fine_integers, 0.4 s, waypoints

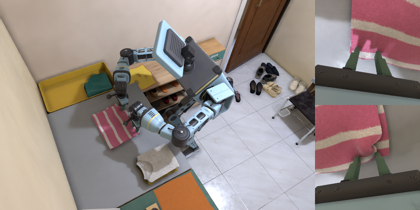R 562 -126 371, 6 -1 -100, 6 -100 1, 37. L 553 77 374, 8 0 -100, 6 -100 0, 37. Base. Camera 871 859 1754, -31 -51 -80, -88 48 4
56184,-12594,37075,31314,886,982,3673,55311,7662,37351,-31365,-892,-1202,3740,0,0,0

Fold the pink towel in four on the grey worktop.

56195,-13244,36937,31312,893,958,4473,55227,8363,37260,-31357,-902,-1205,4540,0,-1,0
